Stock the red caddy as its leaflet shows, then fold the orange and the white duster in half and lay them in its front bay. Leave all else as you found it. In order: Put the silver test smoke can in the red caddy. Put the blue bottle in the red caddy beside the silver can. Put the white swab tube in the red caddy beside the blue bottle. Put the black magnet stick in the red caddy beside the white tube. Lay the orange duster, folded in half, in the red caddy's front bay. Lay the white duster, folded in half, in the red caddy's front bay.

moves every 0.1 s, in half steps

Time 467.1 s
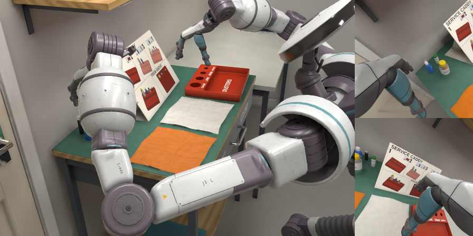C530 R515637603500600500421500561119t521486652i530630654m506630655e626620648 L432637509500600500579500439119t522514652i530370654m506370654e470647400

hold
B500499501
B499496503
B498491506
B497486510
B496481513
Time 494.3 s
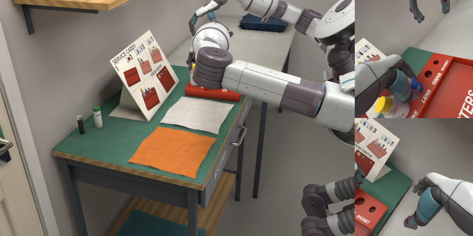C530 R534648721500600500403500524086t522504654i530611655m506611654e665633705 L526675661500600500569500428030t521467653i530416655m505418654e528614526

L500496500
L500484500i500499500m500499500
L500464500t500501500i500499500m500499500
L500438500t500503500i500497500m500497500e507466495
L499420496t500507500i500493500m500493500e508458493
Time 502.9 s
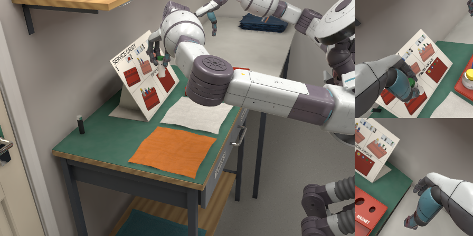C530 R534647721500600500403500524086t522504654i530611655m506611654e665633705 L484644618501600500572499430020t521463653i530422655m506423654e522606484

L542496606e508490596
L542498606e512490596
L542496606501502502500e517490597
L544498605e520496600
L544496605503502501500e525494596
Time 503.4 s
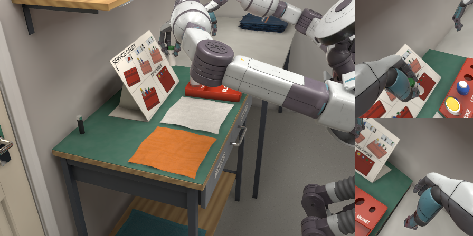C530 R534648721500600500403500524086t522504654i530611655m506611654e665633705 L495643646501600499570499429020t521463653i530422655m506423654e525603511

L549504603503502501500e527500595
L554512599501502502500e531500589
L564524591501504502500e530504581
L571534582
L576546567
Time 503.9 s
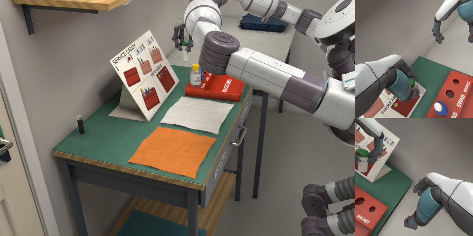C530 R534648721500600500403500524086t522504654i530611655m506611654e665633705 L511649670500600499569499427020t521463653i530422655m506423654e533604533

L580554555502502499500
L580562539e511520532
L575562526501502502500e509512522
L557550514501502502500
L540534508
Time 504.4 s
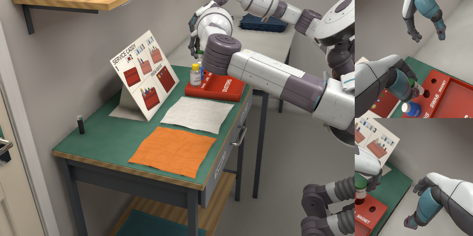C530 R534648721500600500403500524086t522504654i530611655m506611654e665634705 L529663678500600500567500426020t521463653i530422655m506423654e536609542

L519516503
L506506500
hold
hold
L501510497502500499500
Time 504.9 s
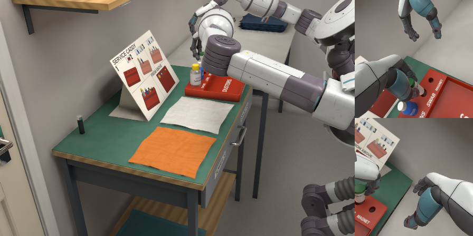C530 R534648721500600500403500524086t522504654i530611655m506611654e665634705 L531664678500600500567500426020t521463653i530422655m506423654e536610542

L505520496504500499500
L503526497
L502524499
L500524500
L500524500
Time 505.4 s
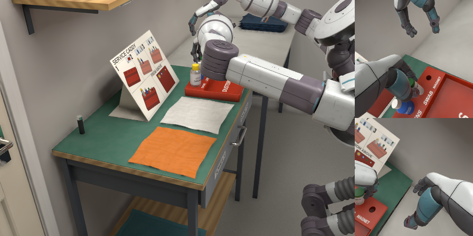C530 R534648721500600500403500524086t522504654i530611655m506611654e665634705 L531670677500600502567501426020t521463653i530422655m506423654e535613541

L500530500e494532500
L500536500e492548501
L500534500
L497524499
L499514498
